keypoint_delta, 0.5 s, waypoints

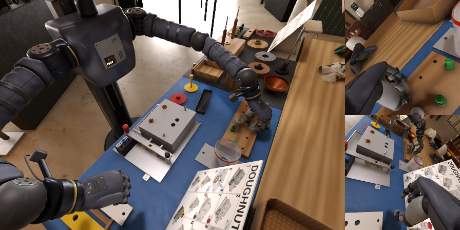R -174 458 132, 0 100 0, 84 0 54, 18, tips 15 24 124, 15 70 125, 6 44 74, -10 40 66, -21 38 59. L 319 576 426, 0 100 0, -66 0 76, 25, tips 15 -28 124, 21 -67 126, 4 -68 125, -12 -62 122, -28 -64 109. Base. Camera 625, -4 75 66, 100 5 0

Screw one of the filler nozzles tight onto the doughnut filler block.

R500499500497500498504500503t500499500i500500500m500500500r500500500l500500500 L495437501509501488489501510t501484496i499511497m501507498r500500500l500501500 B500500500
